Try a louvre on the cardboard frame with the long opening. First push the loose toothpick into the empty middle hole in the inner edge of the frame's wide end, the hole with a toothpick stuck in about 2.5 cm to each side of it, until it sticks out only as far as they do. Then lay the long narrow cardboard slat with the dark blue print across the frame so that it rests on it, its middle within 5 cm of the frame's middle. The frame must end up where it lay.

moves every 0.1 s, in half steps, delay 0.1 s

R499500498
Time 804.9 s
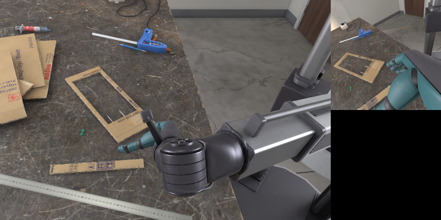C544 R497624352433563538562520576093t515490622i521603619m504605623r487605619l472601598e535595323

Rm500499500
Ri498500500m500485501r500493502l500498501
Ri496500500m500461494r500464501l501481507
Ri495500500m501442477r501442485l504457503
Rm502448466r503438464l509439482
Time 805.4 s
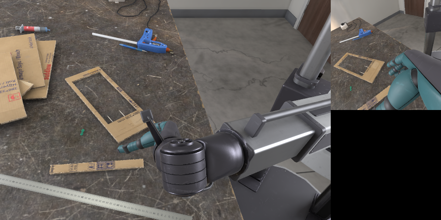C544 R497624352433563538562521576080t515490622i518603619m504568618r487572621l473583605e535595323

Rm502469470r504460461l509450468
Ri499500500m501488483r503483471l507473470
Rm501496493l503492483
Rm500499497r500498494
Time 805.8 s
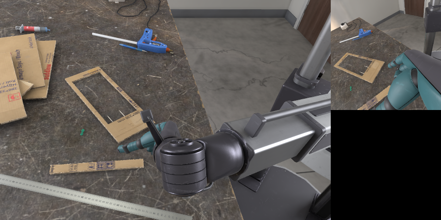C544 R497624352433563538562521576065t515490622i516603619m506537589r491532582l481533575e535595323

R494500509502498503500t500504500i500497501r500499497l501499497
R485498524506494508500t500508500i500494502
R475494545509488513500t500510500i499491503l501500499
R467492563514484517500t500511499i499490502
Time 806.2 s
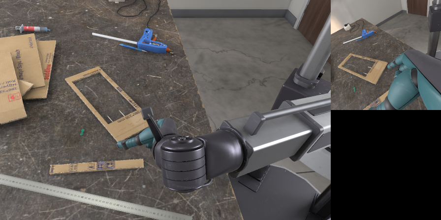C544 R495623356429559538559521578057t515495622i516599620m506536587r491531578l481532571e536596325

R463488575519480521500t500510496i499490497
R462486580520478523500t500511489i500490492
R463484582521478524500t500510487i500490487
R465484584523478523500t501510489i502490487
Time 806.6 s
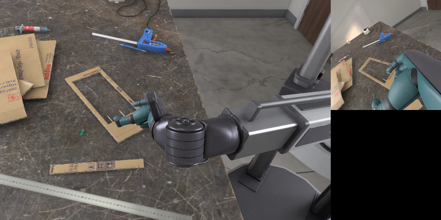C544 R486620372416544533544518588036t515510615i515586616m506536587r491531578l481532571e538601338

R466482583523478523500t501509492i502490491
R469480580523476523500t501510495i502490496
R472480581523476521500t501510497i501491499
R475480582523476521500t501511498i501491499
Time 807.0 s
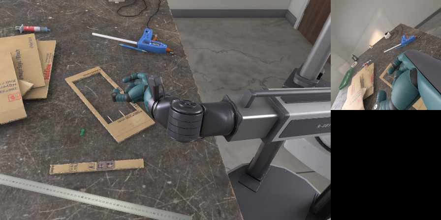C544 R479616389406525524527510596019t516521605i517574606m506536587r491531578l481532571e542607355

R478480579523476521500t501510499i501490499
R482480577523476521500i501495499
R486480577522476519500t500505500i500495499
R489484574520476516500t500496499i501497498r500500499
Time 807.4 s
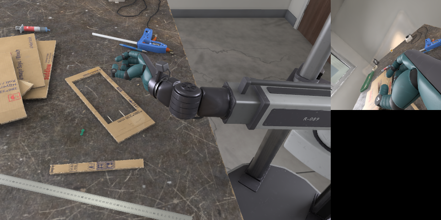C544 R474611405401508510509496599003t518532604i518564605m506536587r491531578l481532571e545613374

R494486574521476513500t501502497i502490495m500499497r500499496l501500497
R497488572521476510500t500497500i500499500m500500501r500500499l501500500
R500494572519474507500t500502501m500500501r500500501
R503500573517474501500t500501500i500501501m500500501r500500501
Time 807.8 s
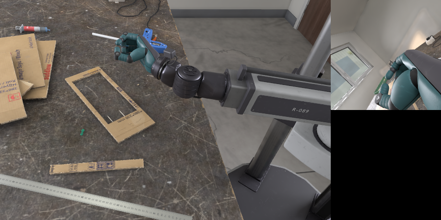C544 R472607420400500492493482598000t518532603i519559603m506536586r491531576l482532569e548618394

R506508570516474494500t500507497i501493497m500499496r500499497l501500498
R508516569515476490500t500502500i500501500m501500500r500501500l500501501
R510522558510482486500m500500501r500500501
R509520542506488487500i499505502
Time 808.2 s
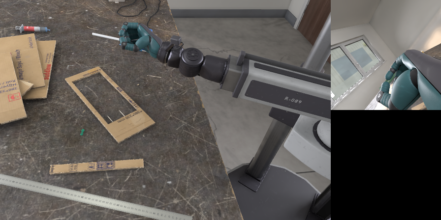C544 R473610435403506475474472592000t518536602i519558602m507536585r492531577l482532569e552619414

R507516529504492488500
R507518529504494488500l501500500
R508520533503494483500
R511528541502492474500
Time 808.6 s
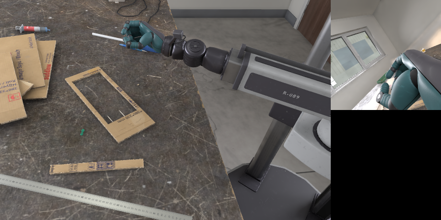C544 R475614441406515469466472590000t518535604i519561604m506536587r491531579l482533571e555619424

R513536549502494467500
R516538552503496464500
R518538548502500463500
R517536544501504461500
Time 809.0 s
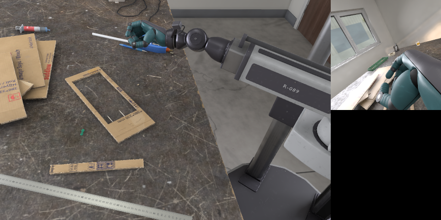C544 R478622452413536465456480588000t518535604i519561604m506536587r491531579l482532571e557616434

R517534537501506461500
R517534537501508461500
R518532534500510464500
R517530529500512464500
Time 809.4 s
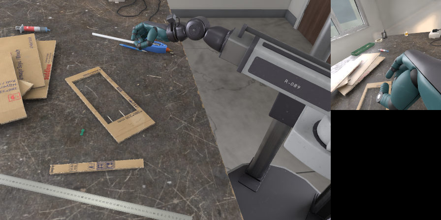C544 R482630461425558469457492590000t518535604i519561604m506536587r491531579l482532571e556611440

R518528527502514463500
R518526524503516464500
R519524521503516464500
R519524518503516464500
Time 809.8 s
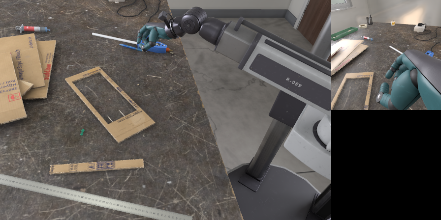C544 R488638468441578477467502594000t518535604i519561604m506536587r491531579l482532571e551605442

R518522517503518464500
R520520516504518466500
R520518516504518466500
R521518513505520468500
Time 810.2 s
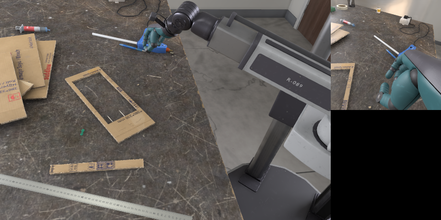C544 R493643472459590486481507598000t518535604i519561604m506536587r491531579l482532571e544602442

R520518508505520468500
R522518507505520468500
R523514509505520468500
R522510507505520468500
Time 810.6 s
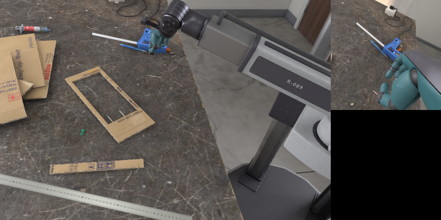C544 R498647475476597493496506600000t518535604i519561604m506536587r491531579l482532571e538602441

R521510506505520468500
R519514504506522469500
R518524502505518475500
R509542499503510486500
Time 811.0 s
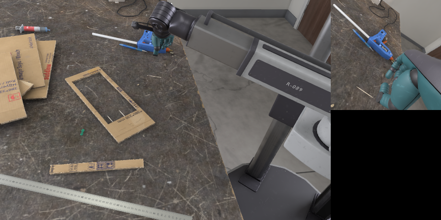C544 R503650478497600500513501599000t518535604i519561604m506536587r491531579l482532571e529603441

R501552497
R498544497500498500500
R498528497
hold
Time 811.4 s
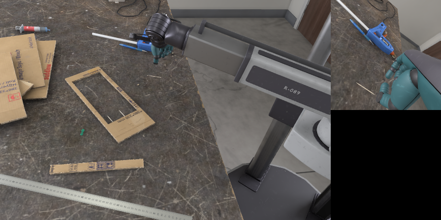C544 R504659478500600500515500599000t518535604i519561604m506536587r491531579l482532571e526611440

hold
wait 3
R499498496
hold
hold
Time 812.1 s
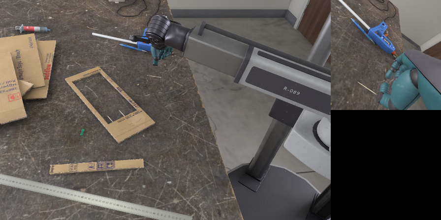C544 R504660478500600500515500599000t518535604i519561604m506536587r491531579l482532571e527612440

hold
R501514497
R502532499498498501500
R503550501
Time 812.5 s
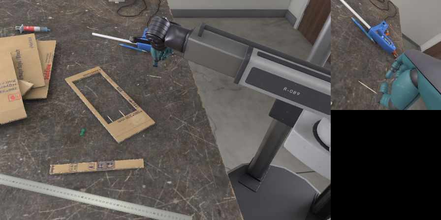C544 R504662477500600500515500599000t518535604i519561604m506536587r491531579l482532571e527613440

R503560501
R503556501
R503546501
R502530499
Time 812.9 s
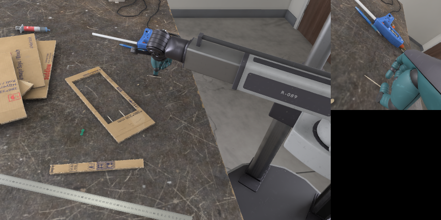C544 R505673478500600499514501599000t518535604i519561604m506536587r491531579l482532571e528622441

R502518499
hold
hold
hold
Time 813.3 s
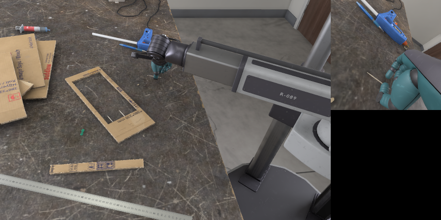C544 R505677478500600499514501599000t518535604i519561604m506536587r491531579l482532571e528626441

R499502496
R499506496
R499508496
R499508496503500501500
R501508497
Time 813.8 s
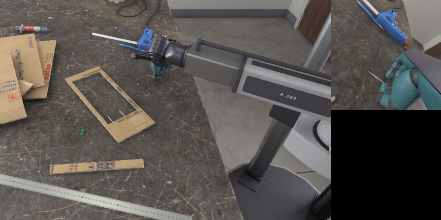C544 R505678478500600499514501599000t518535604i519561604m506536587r491531579l482532571e528627441

R500506500
R499504503
R499504503
R501504502
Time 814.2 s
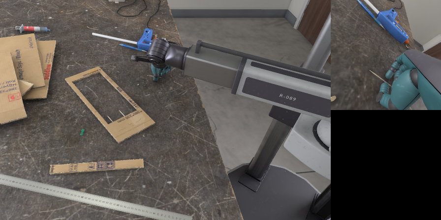C544 R505680478500600500514500599000t518535604i519561604m506536587r491531579l482532571e528629441

R501506502i500501501
R501498497
R499498496i499502502
Rt500499501i499502502
